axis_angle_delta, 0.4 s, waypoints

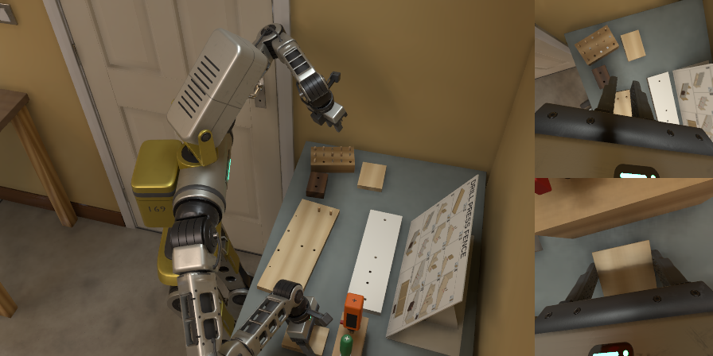R 329 -268 18, 33 -9 -94, -28 -96 0, 81. L 394 255 321, 30 30 -91, 71 -70 0, 22. Base. Camera 302 -1019 1445, -6 69 -73, 100 4 -5

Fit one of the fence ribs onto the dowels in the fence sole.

right position: 0.0 0.0 1.0; rotation: -0.98 0.00 0.21 0.6; gripper: 7.1
left position: 0.0 -0.8 1.2; rotation: -0.26 -0.32 -0.91 2.5
base: 0.0 0.0 0.0
